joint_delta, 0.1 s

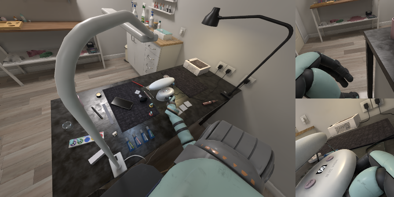R joints -4 15 25 100 -25 -39 145, 427 -574 24, 92 -18 -34, -19 -98 0, 7, tips 13 25 104, 13 53 106, 5 37 62. L joints 5 23 26 127 86 -103 57, 418 311 117, 10 -56 -82, -99 -17 0, 17, tips 13 -24 104, 20 -54 105, 6 -54 106. Torso joints 208. Base. Head -40 41. Camera 142 -55 579, 46 -49 -74, -64 -76 11

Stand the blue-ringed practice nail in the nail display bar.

R500500500500500500500493t500504500i501494500m500500500 L500500500500500500500501t500500500m500499499 B500500500 E501500
